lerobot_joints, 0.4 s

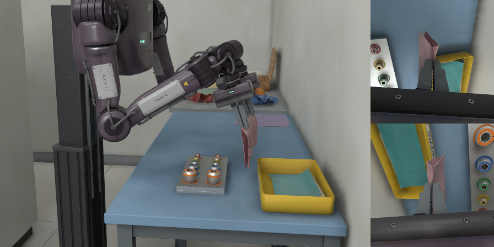R joints 4 0 -19 120 -19 -106 -53, 465 -92 180, 34 0 -94, -94 0 -34, 2. L joints 10 12 -33 120 16 -106 -71, 465 88 182, 34 0 -94, 94 1 34, 2. Torso joints 844. Base. Camera 602 -1387 493, -23 95 -23, 97 24 0
{"right_j1.pos": 4.2, "right_j2.pos": 0.2, "right_j3.pos": -19.4, "right_j4.pos": 120.0, "right_j5.pos": -19.3, "right_j6.pos": -106.0, "right_j7.pos": -52.7, "right_grip.pos": 2, "left_j1.pos": 10.0, "left_j2.pos": 12.0, "left_j3.pos": -33.1, "left_j4.pos": 120.3, "left_j5.pos": 16.4, "left_j6.pos": -106.0, "left_j7.pos": -70.7, "left_grip.pos": 2, "t1.pos": 844.3, "forward.pos": 0.0, "left.pos": 0.0, "turn_left.pos": 0.0}

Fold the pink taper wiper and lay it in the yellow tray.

{"right_j1.pos": 4.4, "right_j2.pos": 0.3, "right_j3.pos": -19.7, "right_j4.pos": 119.9, "right_j5.pos": -19.3, "right_j6.pos": -106.0, "right_j7.pos": -52.4, "right_grip.pos": 0, "left_j1.pos": 9.9, "left_j2.pos": 11.9, "left_j3.pos": -32.9, "left_j4.pos": 120.3, "left_j5.pos": 16.4, "left_j6.pos": -105.9, "left_j7.pos": -71.0, "left_grip.pos": 1, "t1.pos": 844.3, "forward.pos": 11.0, "left.pos": -59.6, "turn_left.pos": -1.4}
